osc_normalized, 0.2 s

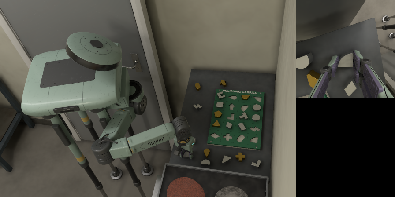R 469 -262 28, 0 0 -100, -84 54 0, 32. Base. Camera 557 -1157 1578, -14 63 -76, 98 -2 -19

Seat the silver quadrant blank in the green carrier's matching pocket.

[0.003, 0.001, 0.073, 0.000, 0.000, 0.000, 0.56, 0.000, 0.000, 0.000]
